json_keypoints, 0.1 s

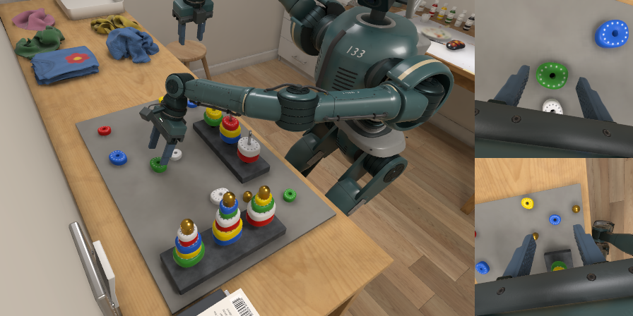R 452 -302 256, 5 -21 -98, -97 -25 0, 54. L 634 -23 65, 39 8 -92, 21 -98 0, 67. Base. Camera 717 672 700, -31 -65 -69, -93 37 6
{"right": {"points": [446.1, -277.5, 372.8, 488.1, -292.9, 255.4, 416.2, -311.7, 255.6]}, "left": {"points": [587.5, -32.2, 174.9, 643.0, -65.2, 64.7, 624.4, 20.1, 64.4]}, "base": [0.0, 0.0, 0.000]}

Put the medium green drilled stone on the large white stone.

{"right": {"points": [446.1, -277.6, 372.7, 488.1, -292.9, 255.3, 416.2, -311.7, 255.6]}, "left": {"points": [586.9, -31.1, 174.6, 642.7, -64.6, 64.8, 624.1, 20.6, 63.9]}, "base": [-0.1, -0.2, 0.000]}
